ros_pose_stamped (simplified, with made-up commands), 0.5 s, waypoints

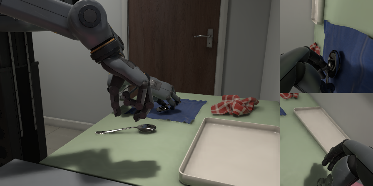R 566 -309 132, -13 0 -99, 94 32 -13, 28, tips 17 24 124, 26 69 124, 6 69 125, -13 41 66. L 546 119 20, 15 70 -70, -99 16 -5, 18, tips 17 -29 123, 25 -63 124, 6 -64 124, -13 -42 62. Base. Camera 804 -838 333, -35 90 -26, 93 37 0
right_pose: {position: {x: 0.5661, y: -0.3091, z: 0.1325}, orientation: {x: -0.581, y: -0.811, z: 0.040, w: 0.053}}
right_gripper: {position: 0.0283}
right_thumb: {thumb_x: 0.0167, thumb_y: 0.0244, thumb_z: 0.1237}
right_index: {index_x: 0.0256, index_y: 0.0695, index_z: 0.1244}
right_middle: {middle_x: 0.0056, middle_y: 0.0690, middle_z: 0.1246}
right_ring: {ring_x: -0.0131, ring_y: 0.0406, ring_z: 0.0665}
left_pose: {position: {x: 0.5464, y: 0.1186, z: 0.0199}, orientation: {x: -0.606, y: 0.695, z: 0.233, w: 0.309}}
left_gripper: {position: 0.0184}
left_thumb: {thumb_x: 0.0167, thumb_y: -0.0290, thumb_z: 0.1229}
left_index: {index_x: 0.0250, index_y: -0.0634, index_z: 0.1241}
left_middle: {middle_x: 0.0056, middle_y: -0.0644, middle_z: 0.1242}
left_ring: {ring_x: -0.0133, ring_y: -0.0416, ring_z: 0.0620}
base: {forward: 0.0000, left: 0.0000, turn_left: 0.000}

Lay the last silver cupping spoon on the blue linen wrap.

right_gripper: {position: 0.0288}
right_thumb: {thumb_x: 0.0161, thumb_y: 0.0238, thumb_z: 0.1242}
right_index: {index_x: 0.0255, index_y: 0.0688, index_z: 0.1242}
right_middle: {middle_x: 0.0056, middle_y: 0.0691, middle_z: 0.1247}
right_ring: {ring_x: -0.0132, ring_y: 0.0406, ring_z: 0.0657}
left_pose: {position: {x: 0.5460, y: 0.1170, z: 0.0407}, orientation: {x: -0.604, y: 0.700, z: 0.230, w: 0.305}}
left_gripper: {position: 0.0190}
left_thumb: {thumb_x: 0.0168, thumb_y: -0.0295, thumb_z: 0.1239}
left_index: {index_x: 0.0249, index_y: -0.0644, index_z: 0.1250}
left_middle: {middle_x: 0.0056, middle_y: -0.0647, middle_z: 0.1242}
left_ring: {ring_x: -0.0132, ring_y: -0.0405, ring_z: 0.0668}
